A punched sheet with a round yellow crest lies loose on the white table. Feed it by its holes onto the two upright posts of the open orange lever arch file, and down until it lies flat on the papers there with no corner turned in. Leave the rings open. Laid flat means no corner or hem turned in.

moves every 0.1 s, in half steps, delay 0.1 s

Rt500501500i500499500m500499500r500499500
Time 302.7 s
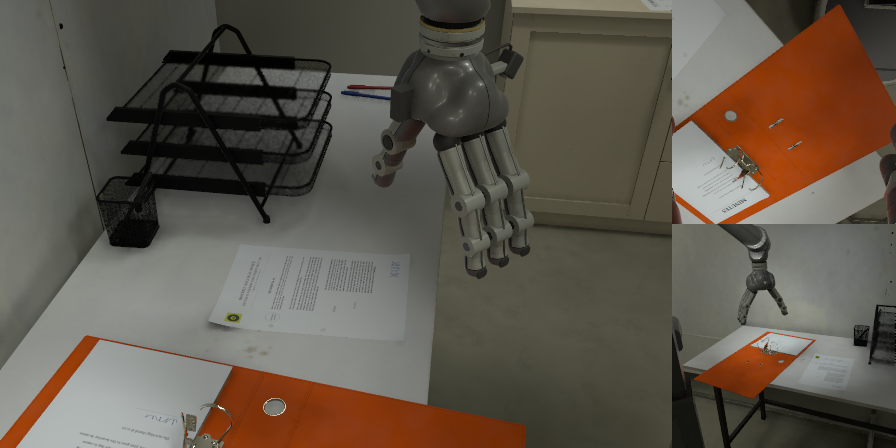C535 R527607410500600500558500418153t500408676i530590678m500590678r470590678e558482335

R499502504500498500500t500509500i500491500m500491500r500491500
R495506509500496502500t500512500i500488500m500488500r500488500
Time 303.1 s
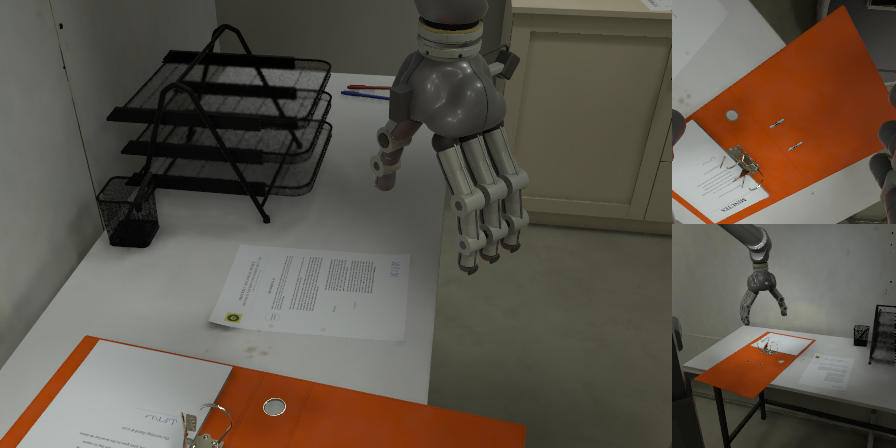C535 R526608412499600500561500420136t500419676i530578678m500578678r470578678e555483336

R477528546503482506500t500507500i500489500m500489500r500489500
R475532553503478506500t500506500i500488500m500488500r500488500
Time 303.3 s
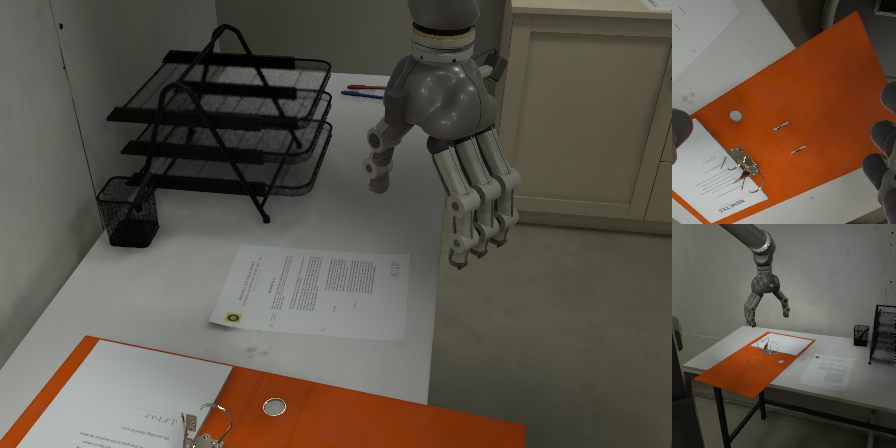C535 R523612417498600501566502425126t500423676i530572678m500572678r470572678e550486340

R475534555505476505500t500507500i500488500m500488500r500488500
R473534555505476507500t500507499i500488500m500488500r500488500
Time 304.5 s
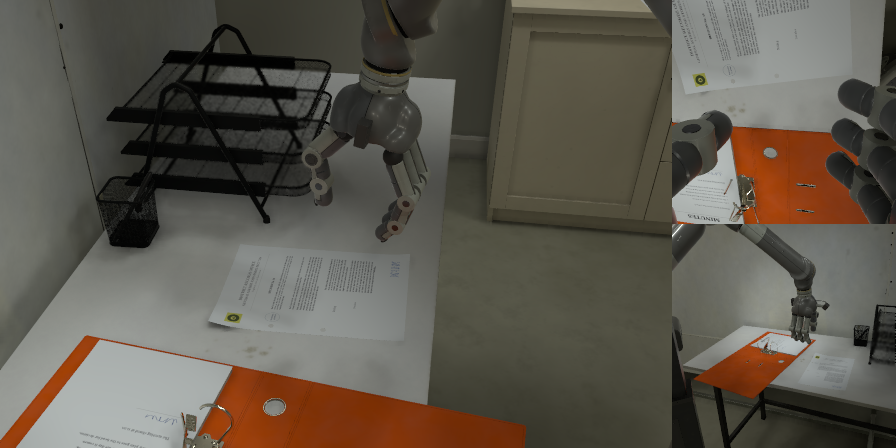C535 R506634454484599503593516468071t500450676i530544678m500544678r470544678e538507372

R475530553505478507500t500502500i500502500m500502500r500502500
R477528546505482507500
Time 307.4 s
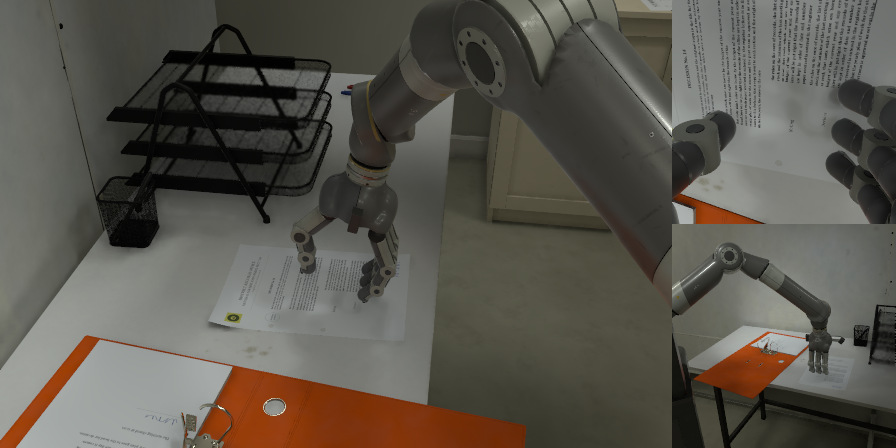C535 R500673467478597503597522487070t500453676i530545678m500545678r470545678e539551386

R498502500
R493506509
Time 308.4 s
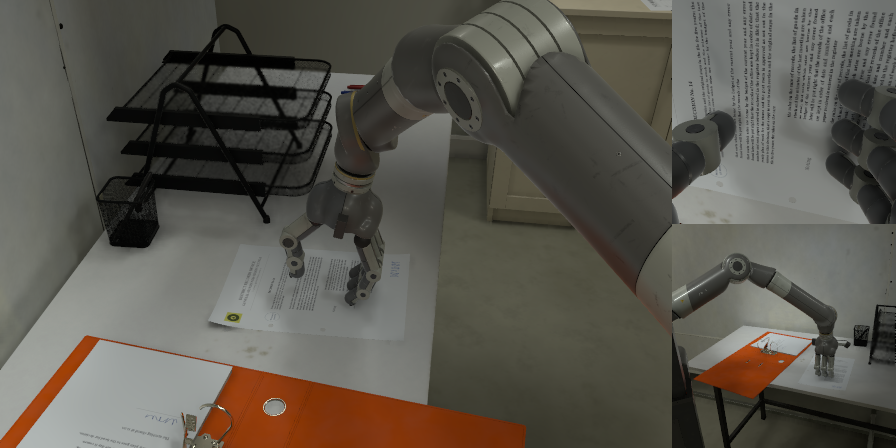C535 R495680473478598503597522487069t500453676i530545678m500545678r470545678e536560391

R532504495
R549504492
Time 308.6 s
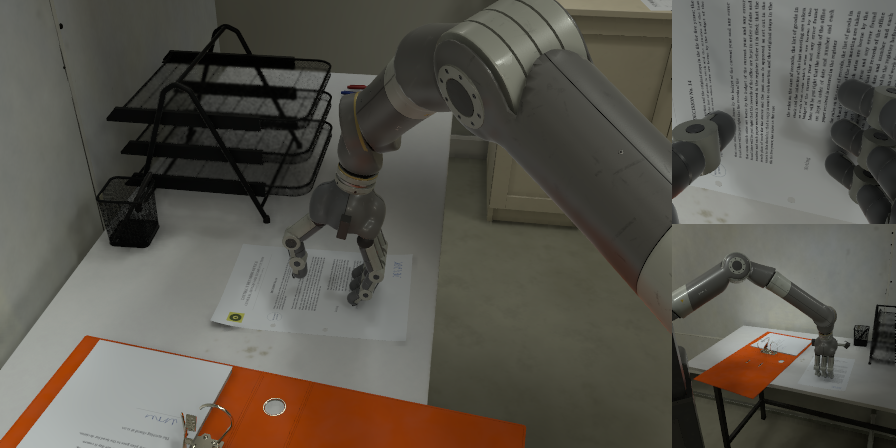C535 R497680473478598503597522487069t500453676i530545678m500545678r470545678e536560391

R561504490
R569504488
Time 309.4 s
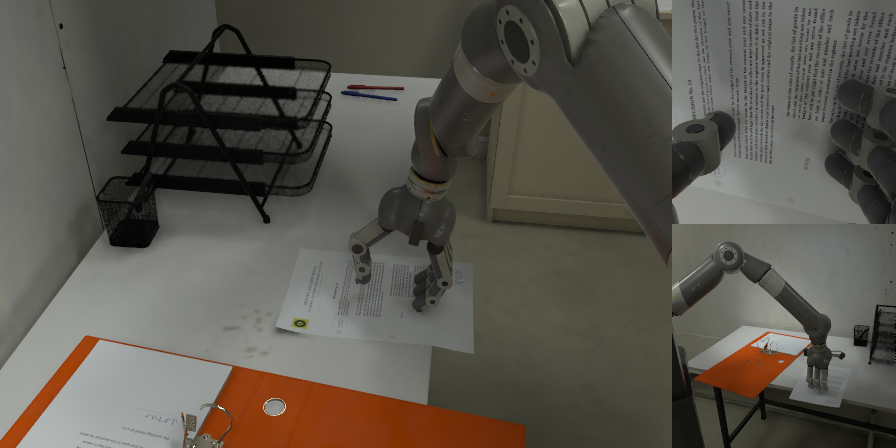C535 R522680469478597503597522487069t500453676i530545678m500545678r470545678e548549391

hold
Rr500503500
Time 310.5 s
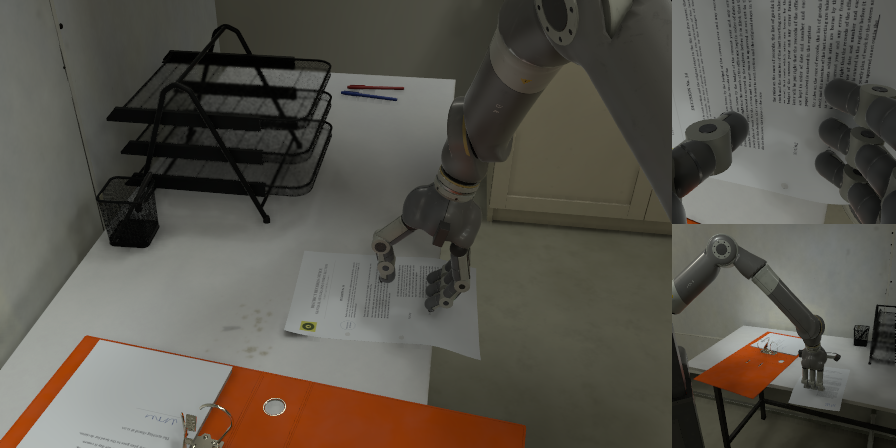C535 R531677464469595508593532481046t500464676i530534679m500533679r470534678e561539389

R574502457509520527500t500501500r500499500e570468494
R572504455507520527500t500504500i500497500m500497500r500497500e558480496
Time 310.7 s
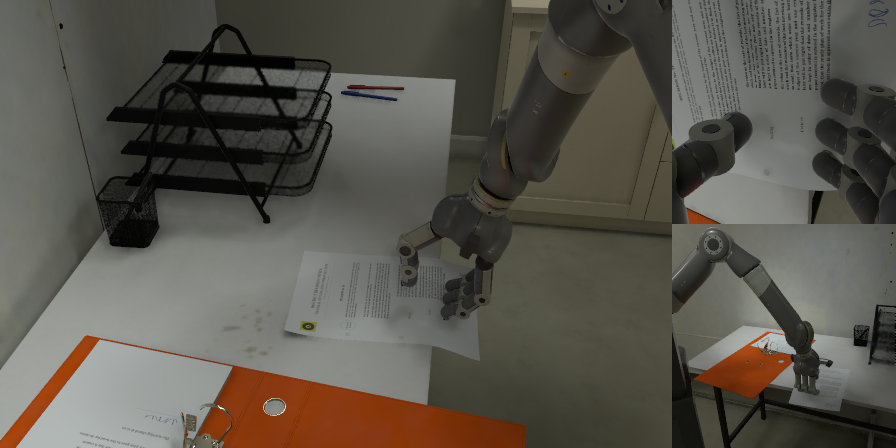C535 R539677459461591514587542475045t500465675i530533678m500533678r470534677e569535388

R572504457507520527500m500497500e549488502
R566506458509520529500t500501500m500499500e539500512
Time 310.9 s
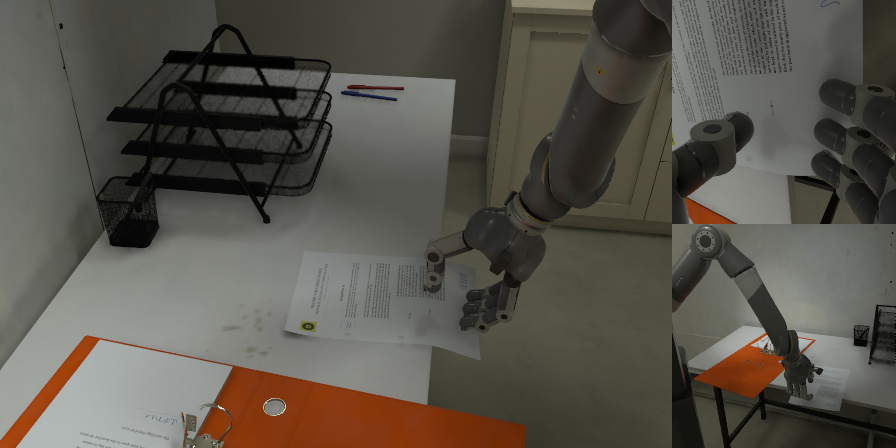C535 R547677454453586520580551470041t500467675i530532678m500531678r470533678e574534388

R559510464509518531500t500501500e526516524
R544520474511512531500t500499500r500498500e511540541
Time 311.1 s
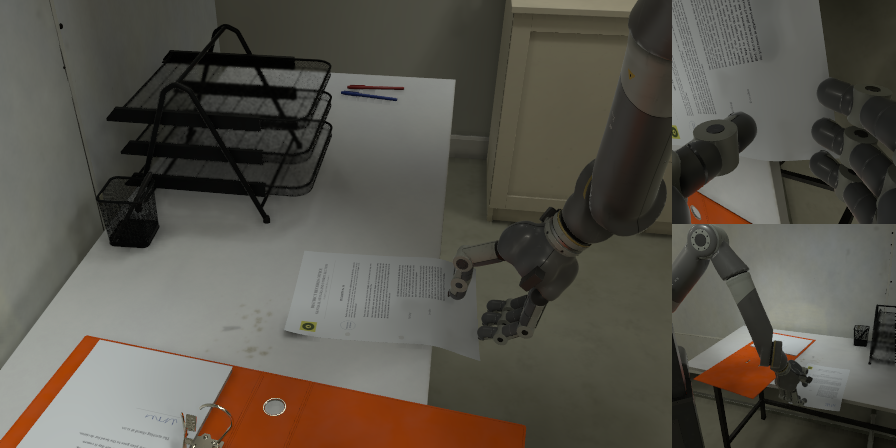C535 R552678450447581525574558467039t500468675i530531678m500530678r470532678e576534389

R528528485513504530500e498562557
R517532491515500530500e489582567
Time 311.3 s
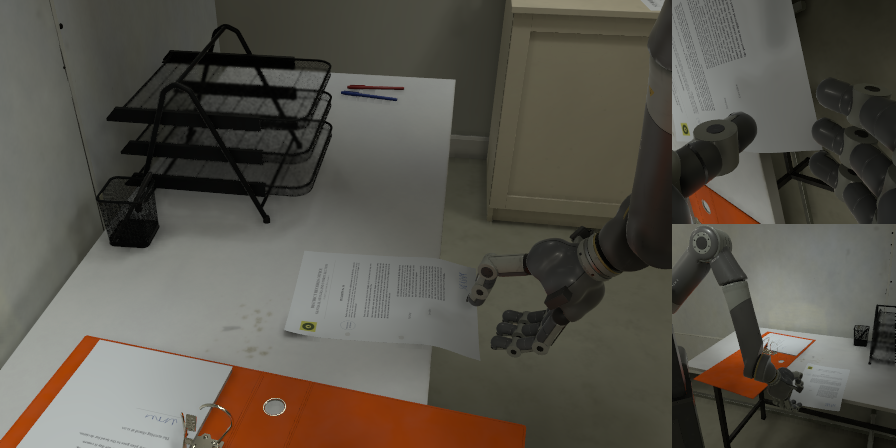C535 R558679447440573532565568466040t500468675i530531678m500531678r470532678e578537393

R511534494518500532500e488598571
R506536497518500532500e489610569
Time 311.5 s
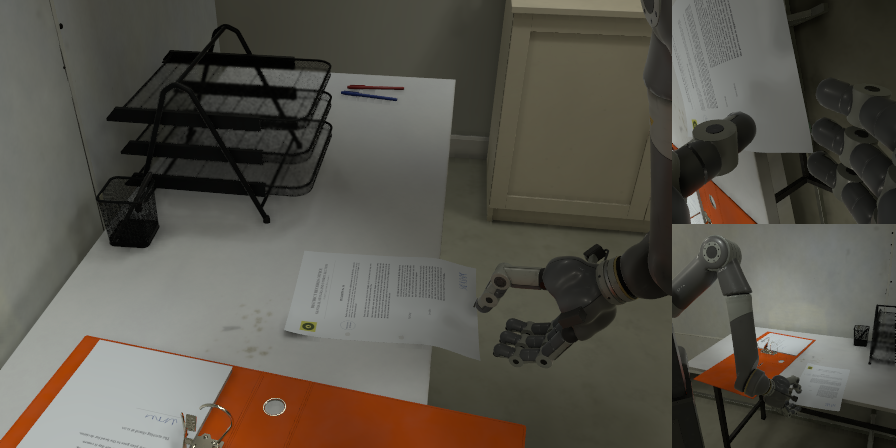C535 R560683446431562537555578471041t500467675i530531678m500531678r470530678e576551404

R504534497516500532500e490616561
R492528501513500526500e493594544
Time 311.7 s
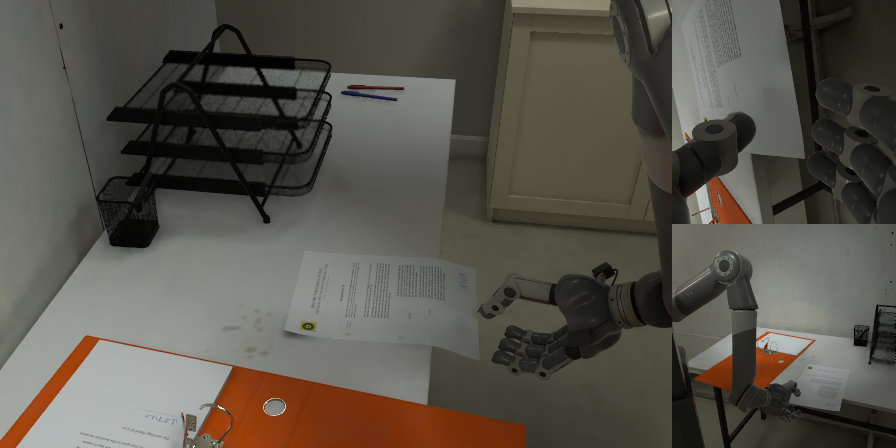C535 R561687446425551541545586476041t500467675i530530678m500531678r470530678e575563410

R479518508509500519500e494564525
R468508516506498513500e473542511
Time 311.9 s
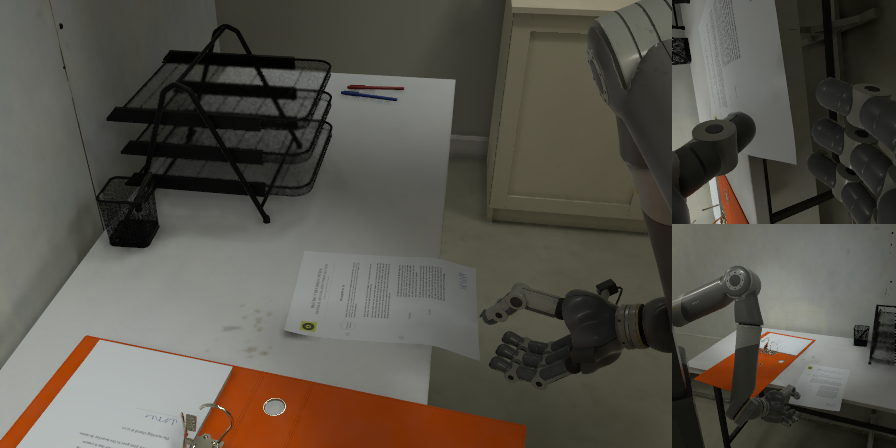C535 R560689446421544543539590479041t500467675i530530678m500531678r470530678e574568412

R463502519503498508500t500502500i500497500m500497500r500498500e451530500
R461498519t500510500i500490500m500490500r500490500e440522492
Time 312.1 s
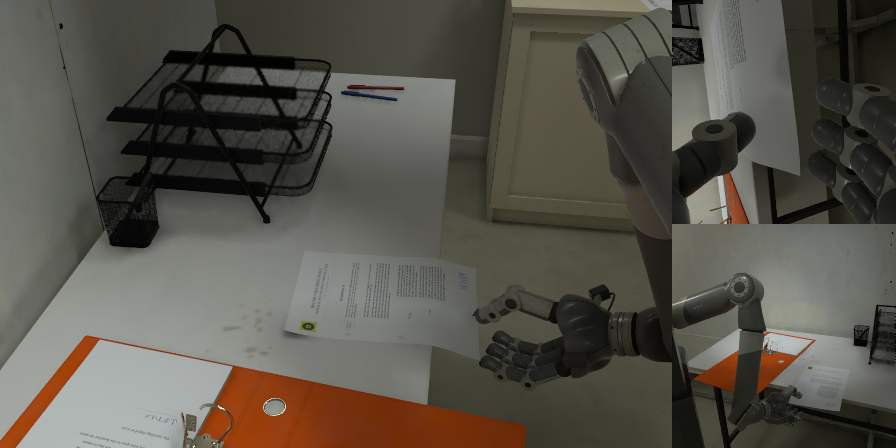C535 R557689448419539544535592482041t500467675i530530678m500531678r470530678e572572413

R464498516t500502500i500499500m500499500r500500501e433520487
R468498516t500501500i500499500m500499500r500499500e436520484
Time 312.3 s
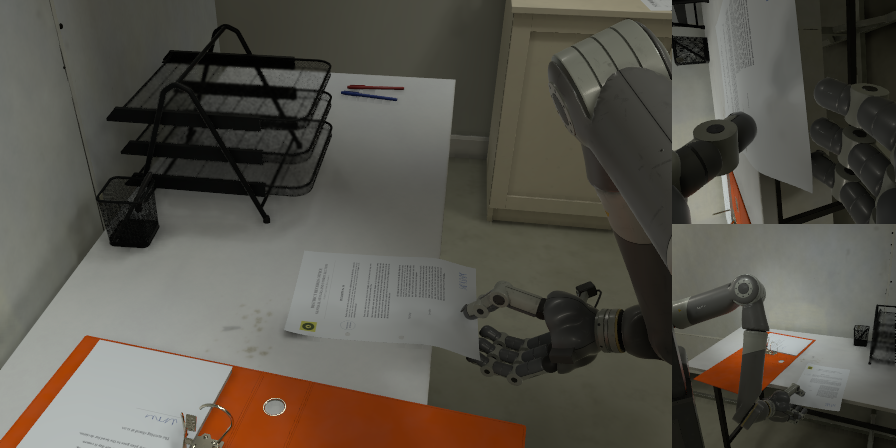C535 R553689450418538543534592482035t500469675i530527678m500528678r470528678e565575413

R470498513t500504500i500496500m500496500r500496500e442520483
R477496510t500504500i500495500m500496500r500495500e459514487
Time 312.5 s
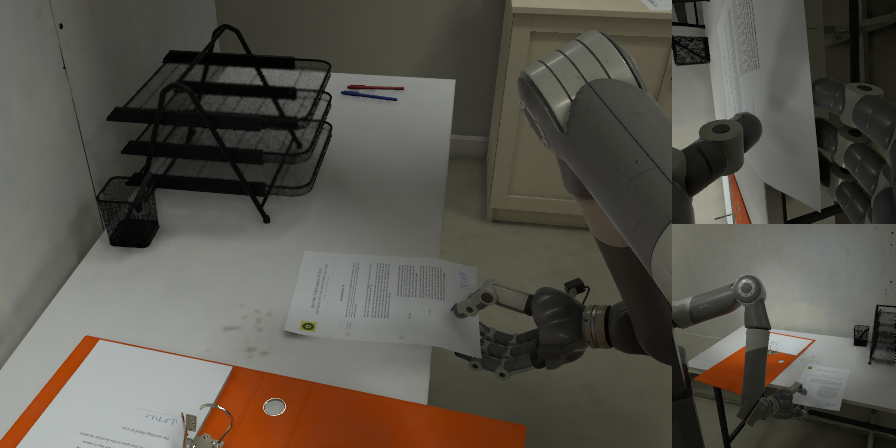C535 R548689453418538543534592482033t500471675i530526678m500527678r470527678e555578410

R487498506i500495500m500495500r500495500e481506493
Rt500500501i500499500m500499500r500499500e493502497
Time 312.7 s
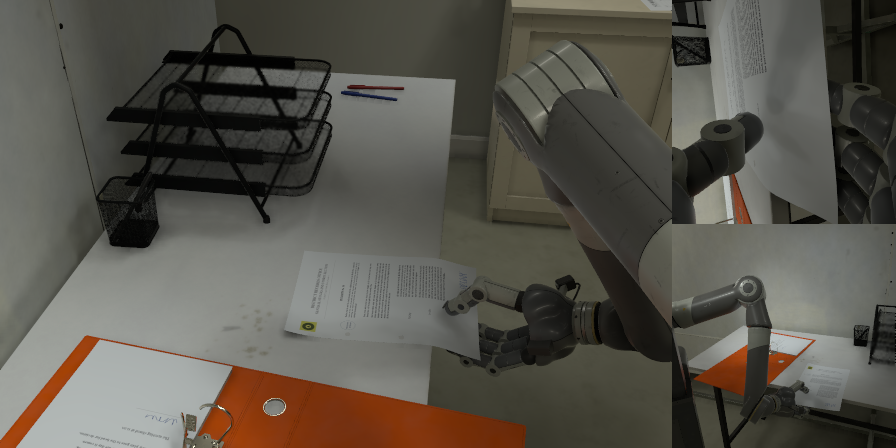C535 R546689454418538543534592482026t500474675i530522678m500523678r470523678e552578409

R498500500t500503500i500499500m500498500r500499500
Rt500499500m500501500
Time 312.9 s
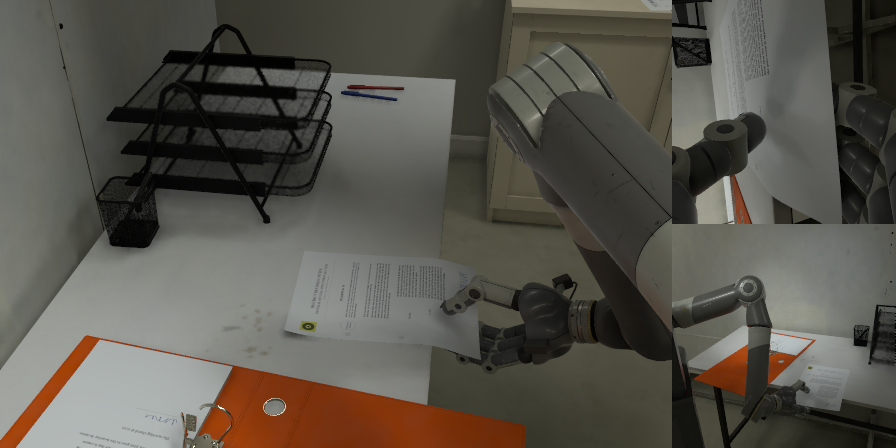C535 R546689454418538544534592482025t500474676i530521678m500522678r470522678e552578409

Rt500503499i500498500m500498500r500498500
Rt500502500r500498500
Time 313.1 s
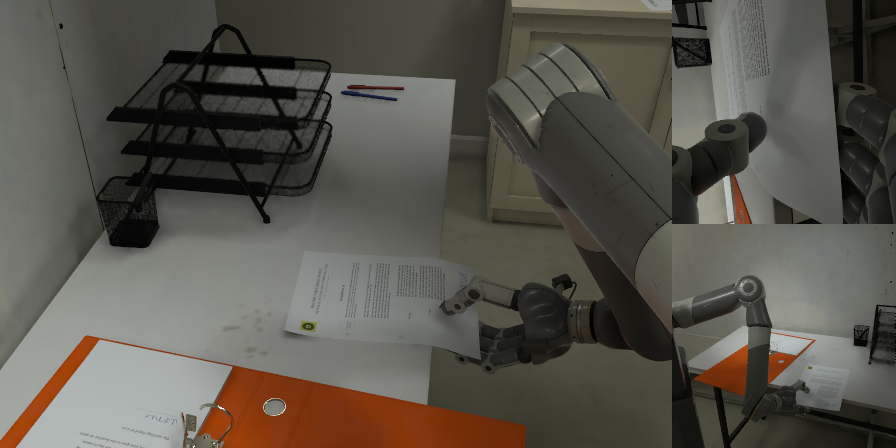C535 R546689454418538544534593482023t500476675i530520678m500521678r470521678e552578409

Rt500504500i500495500m500496500r500495500
Rt500504500m500496500r500495500
Rt500504500i500495500m500496500r500495500
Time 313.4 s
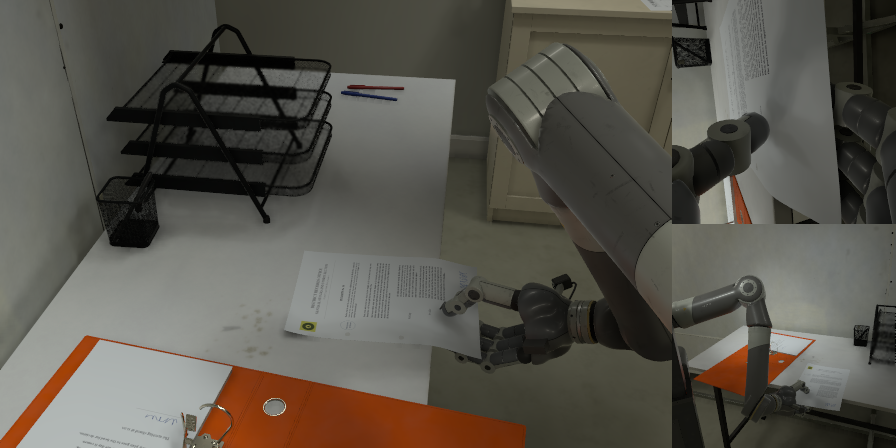C535 R546689454418538544534593482018t500478676i530518678m500519678r470518678e552578409

Rt500504500i500495500m500495500r500495500
Rt500504500i500495500m500496500r500495500
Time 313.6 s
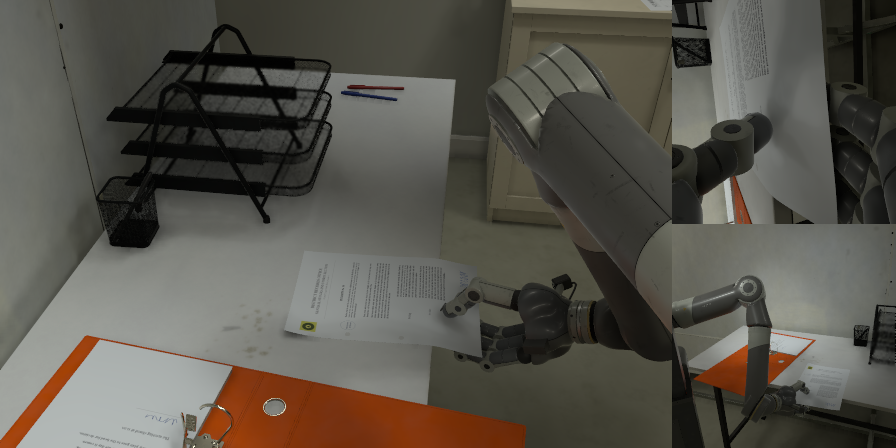C535 R546689454418538544534593482013t500481675i530515678m500516678r470515678e552578409

Rt500504500i500495500m500495500r500495500
Rt500504500i500495500m500495500r500495500
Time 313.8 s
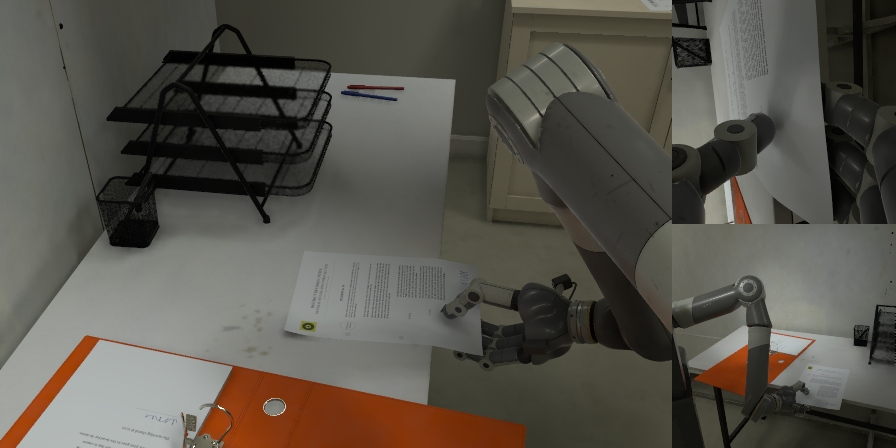C535 R546689454418538544534593482008t500483675i530512678m500514678r470512678e552578409

Rt500504500i500495500m500495500r500495500
Rt500504500i500495500m500495500r500495500
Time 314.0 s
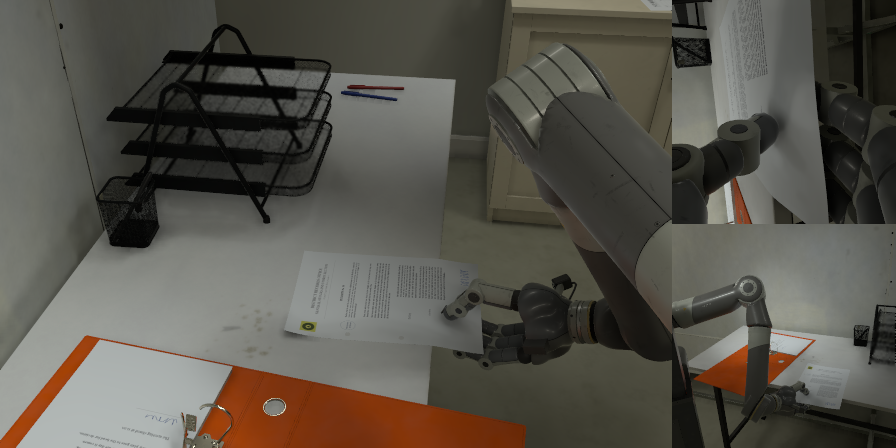C535 R546689454418538544534593482004t500484675i530510678m500511678r470510678e552578409

Rt500504500i500495500m500495500r500495500
Rt500504500i500495500m500495500r500495500
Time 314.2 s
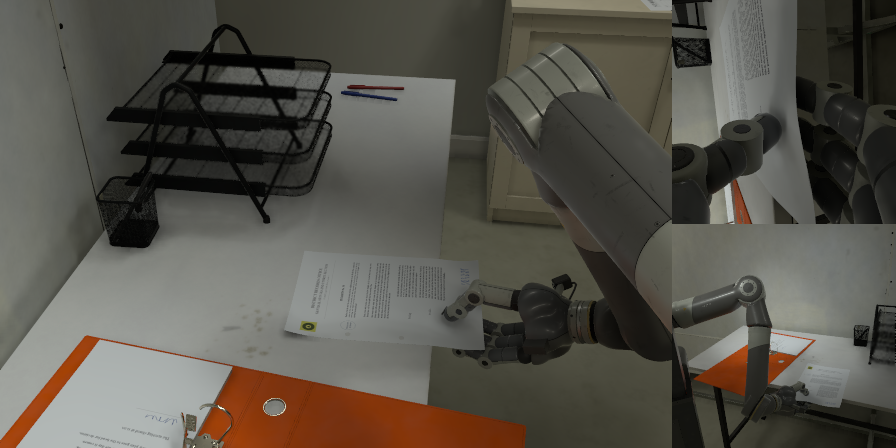C535 R546689454418538544534593482000t500486676i530506678m500509678r470506678e552578409

Rt500505500m500494500
Rt500506500
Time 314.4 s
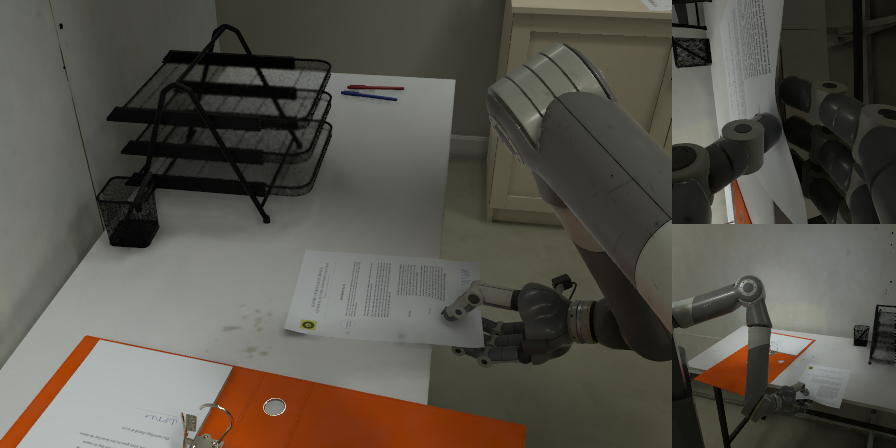C535 R546689454418538544534593482000t500486677i530503678m500508680r470503678e552578409

Rt500505498i500498499m500496498r500498499
Rt500507497i500497499m500494497r500497499
Rt500508497m500493497
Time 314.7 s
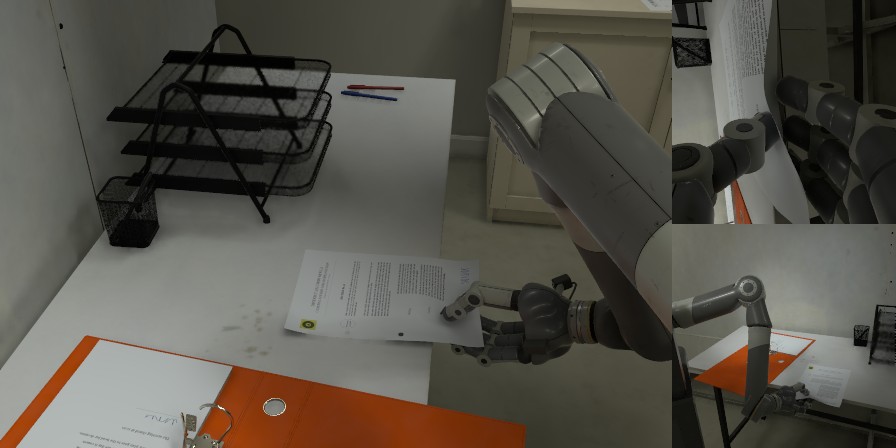C535 R546689454418538544534593482000t500487677i530502678m500509680r470502678e552578409

hold
Rt500507497
hold
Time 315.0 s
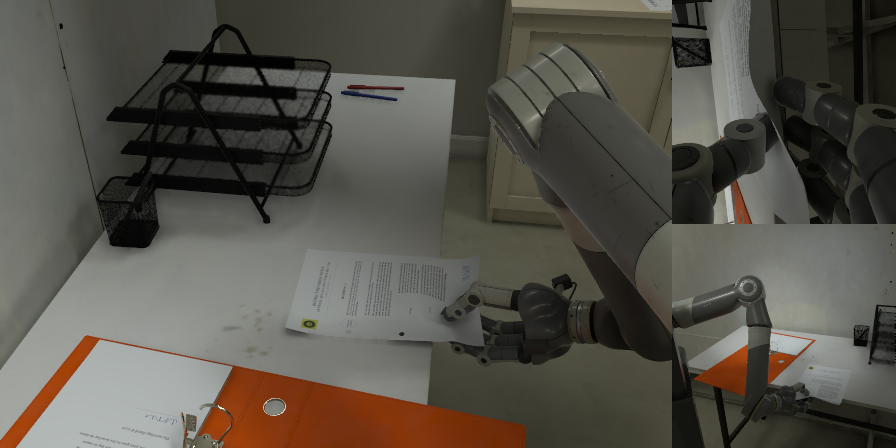C535 R546689454418538544534593482000t500487677i530501677m500509680r470501678e552578409

hold
R500494500500500502500
R500486500
R502472500
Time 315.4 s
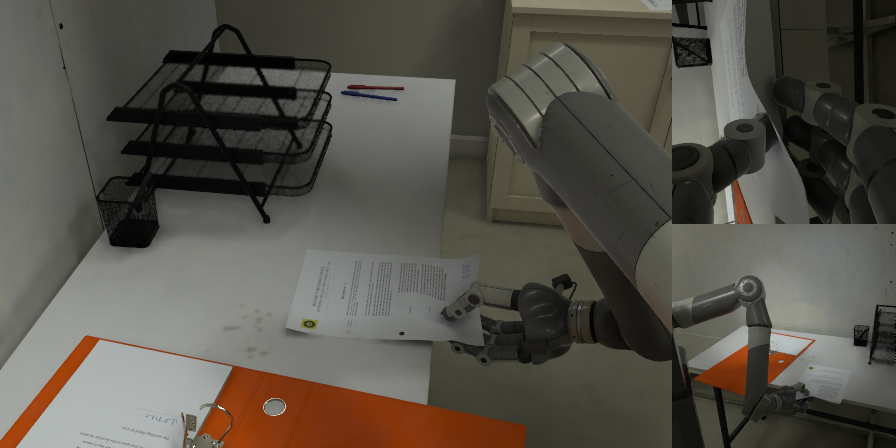C535 R545688454418537544533593482000t500487677i530501677m500509680r470501678e552578409

R500458500502500502500
R500446500503500504500
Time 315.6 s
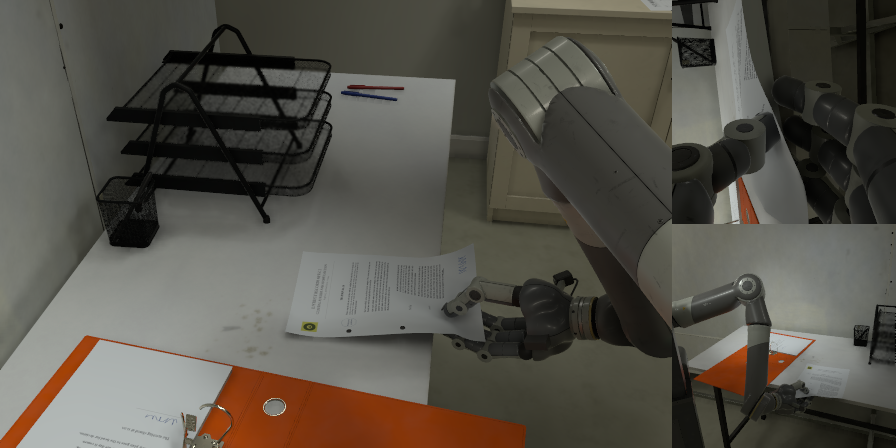C535 R546685454418537544533593482000t500487677i530501677m500509680r470501678e552576408

R500438500501500504500
R500434500503500506500
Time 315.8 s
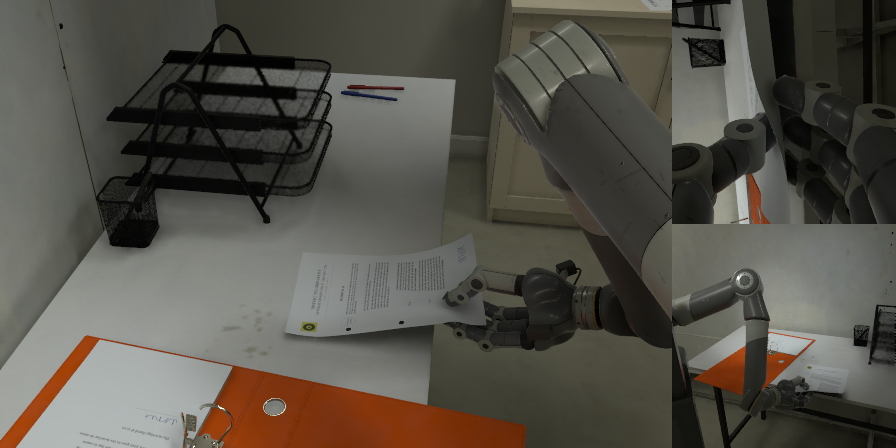C535 R546679454418536544532593483000t500487677i530500677m500509680r470501678e553571407

R500432500503500508500
R500430500503498508500
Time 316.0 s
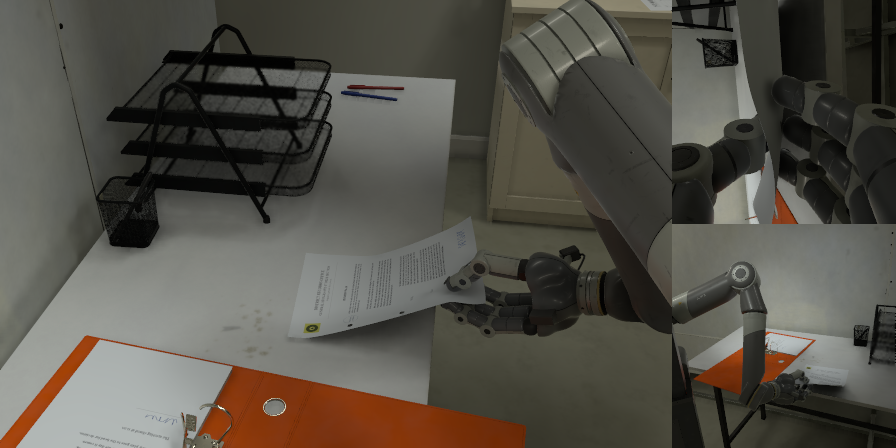C535 R546672454417534545530594484000t500487677i530500677m500509680r470501678e553565404

R500428500506498509500
R500434500506500509500
